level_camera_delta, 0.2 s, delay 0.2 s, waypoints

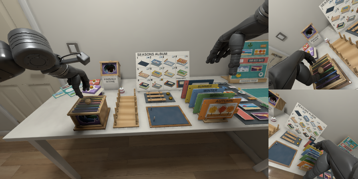R 291 108 315, 0 100 0, 11 0 99, 96, tips 15 -12 123, 21 106 124, 4 106 125, -13 107 122, -28 104 102. L -232 228 347, -2 100 3, 6 3 -100, 38, tips 15 -20 125, 23 -74 126, 7 -73 125, -10 -40 66, -22 -39 60. Base. Camera 415, -1 54 84, 100 2 0

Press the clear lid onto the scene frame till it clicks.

R500500500500500500500 L501458477501500500501t500500500i500500500m500500500r500500500l500500500 B500500500
